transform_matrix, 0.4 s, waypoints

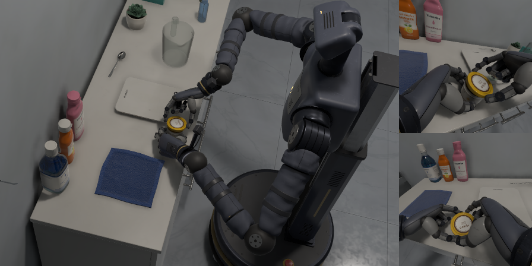R 479 74 64, 3 68 -73, 100 -6 -1, 43, tips 17 8 124, 15 87 125, 7 45 62, -10 43 56, -22 42 51. L 484 102 23, 0 -80 -60, -100 1 -1, 49, tips 15 -12 124, 23 -78 125, 6 -74 125, -10 -43 56, -22 -42 51. Camera 344 1295 1632, 3 -61 -79, -97 -20 12
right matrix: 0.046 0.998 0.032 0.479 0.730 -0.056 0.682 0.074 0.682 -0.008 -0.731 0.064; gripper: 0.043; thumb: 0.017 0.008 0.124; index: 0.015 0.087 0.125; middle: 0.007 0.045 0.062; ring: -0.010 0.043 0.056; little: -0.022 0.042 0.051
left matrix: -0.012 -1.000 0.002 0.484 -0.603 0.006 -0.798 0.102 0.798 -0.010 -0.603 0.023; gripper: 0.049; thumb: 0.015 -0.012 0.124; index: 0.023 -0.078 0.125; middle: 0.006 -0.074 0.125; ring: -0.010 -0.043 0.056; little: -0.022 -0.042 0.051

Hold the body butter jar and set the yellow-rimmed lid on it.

right matrix: 0.045 0.998 0.032 0.480 0.743 -0.055 0.667 0.080 0.668 -0.006 -0.744 0.062; gripper: 0.028; thumb: 0.019 0.030 0.122; index: 0.017 0.066 0.123; little: -0.022 0.042 0.050
left matrix: -0.011 -1.000 0.001 0.485 -0.603 0.005 -0.798 0.102 0.798 -0.009 -0.603 0.022; gripper: 0.034; thumb: 0.016 -0.032 0.121; index: 0.022 -0.066 0.123; middle: 0.006 -0.065 0.122; little: -0.021 -0.041 0.051
